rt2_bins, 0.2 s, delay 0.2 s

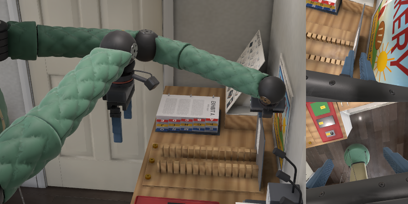R 625 -147 488, 0 0 -100, 0 -100 0, 110. L 1024 339 280, -1 64 -77, 100 2 0, 13. Base. Camera 870 -1154 1081, -14 88 -46, 99 15 -2

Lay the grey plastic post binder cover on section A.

0 128 128 128 128 128 128 0 128 128 121 128 128 128 224 128 128 128
